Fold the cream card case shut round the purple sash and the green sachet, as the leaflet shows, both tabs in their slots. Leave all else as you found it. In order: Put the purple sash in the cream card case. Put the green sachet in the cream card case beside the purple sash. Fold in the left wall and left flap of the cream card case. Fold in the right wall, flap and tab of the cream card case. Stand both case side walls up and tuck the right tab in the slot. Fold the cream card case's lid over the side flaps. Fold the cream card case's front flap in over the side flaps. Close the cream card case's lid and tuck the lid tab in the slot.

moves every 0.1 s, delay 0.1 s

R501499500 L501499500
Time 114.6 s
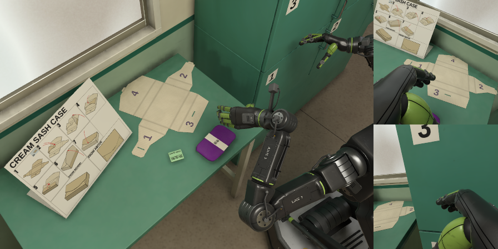C556 R626751499424560474446465577096t515488623i521606624m504606625r487607622l472604602e723791504 L546749432492565575599497513096t515512623i521394624m504394625r487393622l472396602e556760339

R501498500 L501497500
R501494500e500495500 L501494500e500494500
R501489501e501490500 L502489500e500490500
R502485501e501486500 L502484501e499486501
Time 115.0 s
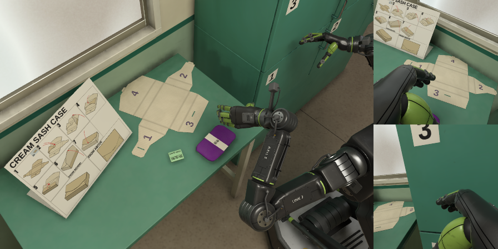C556 R626749499424560474446465577096t515488623i521606624m504606625r487607622l472604602e723790504 L546747432492565575599497513096t515512623i521394624m504394625r487393622l472396602e556758339

R502482500e500482500 L501480501e500481500
R501477500e499478501 L501476500e502474497
R501475500e498477501 L501476500e502473497
R501477500e499478500 L501476500e501476499
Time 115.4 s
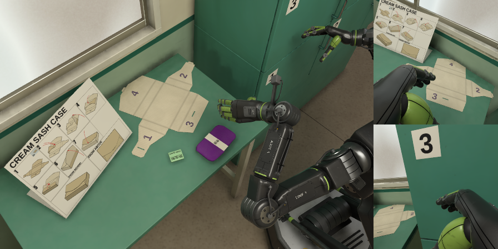C556 R626740499424560474446465577096t515488623i521606624m504606625r487607622l472604602e723782504 L546738432492566575599497513096t515512623i521394624m504394625r487393622l472396602e556750338

R501477500e500478500 L502477500e500478500
R501478500e500479500 L502478501e500479500
R502479500e501480500 L501478500e500480501
R502479500e500480500 L501478500e500480500
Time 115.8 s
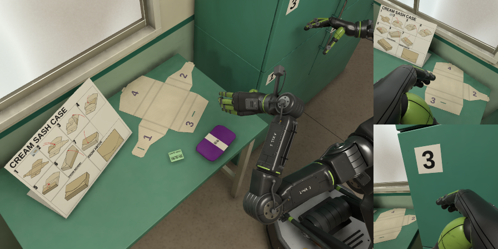C556 R626731499424560474446465577096t515488623i521606624m504606625r487607622l472604602e723772505 L546728432492565575599497513096t515512623i521394624m504394625r487393622l472396602e556739338

R501479500e500481500 L502479500e500481500
R501479500e500480500 L502478500e500480500
R501480500e501480500 L501479500e499482501
R502479500e501480500 L501479500e500481500
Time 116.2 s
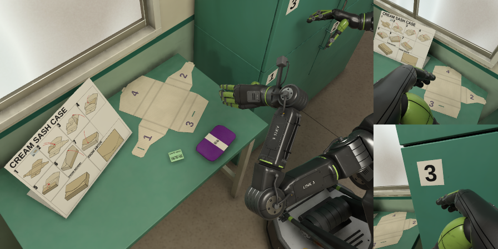C556 R626722499424560474446465577096t515488623i521606624m504606625r487607622l472604602e723763505 L546719432492565575599497513096t515512623i521394624m504394625r487393622l472396602e556730338

R502480500e500481500 L502480500e500481500
R502479500e500481500 L502479500e500479500
R502479500e500480500 L502478500e500479500
R502479500e500480500 L501478500e500480500
